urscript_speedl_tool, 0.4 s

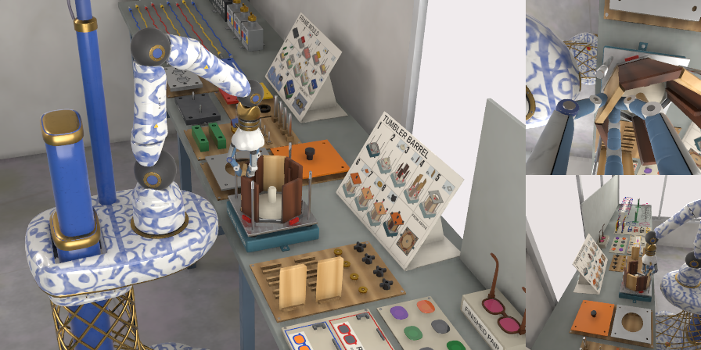R -44 1170 1891, -5 100 1, 99 5 -9, 8, tips 0 -18 147, 7 6 145, -7 6 145. Base. Camera 1349, 0 53 85, 100 0 0

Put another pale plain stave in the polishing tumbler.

speedl(in_tool([0.000, 0.000, 0.001, 0.00, 0.00, 0.00]), a=5)
rq_move(228)
set_thumb([0.000, -0.011, -0.003])
set_index([0.010, 0.005, 0.001])
set_middle([-0.011, 0.005, 0.001])
set_base([0.000, 0.000, 0.000])
